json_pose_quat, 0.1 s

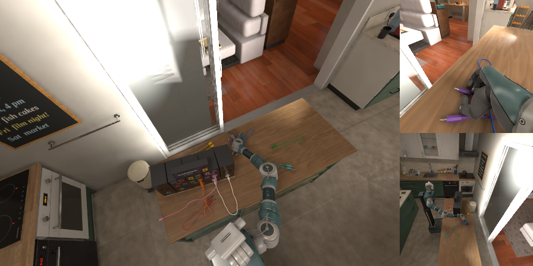R 759 -409 851, 55 10 -83, 20 -98 1, 13, tips 17 27 106, 17 66 108, 6 43 74, -10 40 66, -21 39 60. Base. Camera 91 9 2213, 53 -10 -84, -39 -91 -14
{"arm": {"position": [0.759, -0.409, 0.851], "rotation": [0.024, -0.952, -0.096, -0.291], "gripper": 0.013, "thumb": [0.017, 0.027, 0.106], "index": [0.017, 0.066, 0.108], "middle": [0.006, 0.043, 0.074], "ring": [-0.010, 0.040, 0.066], "little": [-0.021, 0.039, 0.060]}, "base": [0.000, 0.000, 0.000]}

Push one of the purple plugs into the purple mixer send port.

{"arm": {"position": [0.758, -0.409, 0.847], "gripper": 0.012, "index": [0.017, 0.067, 0.108], "middle": [0.006, 0.043, 0.075], "ring": [-0.009, 0.040, 0.066]}}
